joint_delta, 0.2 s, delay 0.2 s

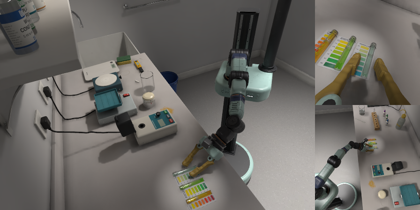R joints -8 77 36 116 -43 88, 615 -61 19, 64 -53 -56, -64 -77 0, 32. Torso joints 716. Camera 1040 80 704, -67 -38 -64, -41 91 -11

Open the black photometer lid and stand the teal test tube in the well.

R500500499500500500476
